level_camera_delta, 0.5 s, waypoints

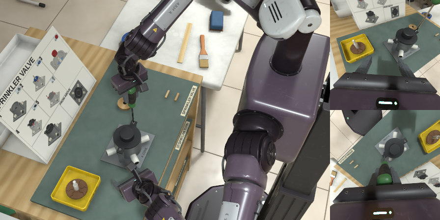R -99 1182 899, -2 100 2, -80 0 -61, 29. L -108 1303 662, -44 65 62, 82 0 58, 76. Base. Camera 1434, 1 81 58, 100 -1 0

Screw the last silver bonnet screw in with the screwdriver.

R502503500501615500471 L500500500500499500500 B500500500
